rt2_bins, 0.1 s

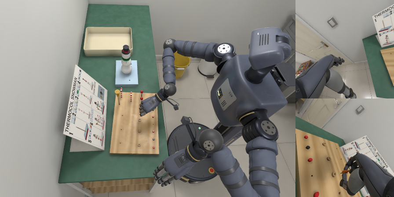R 509 -57 88, 37 -4 -93, 78 56 29, 2, tips 17 34 106, 18 57 108, 6 44 67, -10 42 60, -21 40 54. L 462 315 349, 0 0 -100, -92 -38 0, 96, tips 15 12 123, 21 -106 124, 4 -106 125, -13 -107 122, -28 -104 102. Base. Camera 619 469 1090, -12 -53 -84, -99 11 7

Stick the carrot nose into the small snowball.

0 132 120 133 138 122 120 255 128 128 128 128 128 128 128 128 128 128 128 128 128 128 128 128 128 128 128 128 128 0 128 128 128 128 128 128 128 128 128 128 128 128 128 128 128 128 128 128
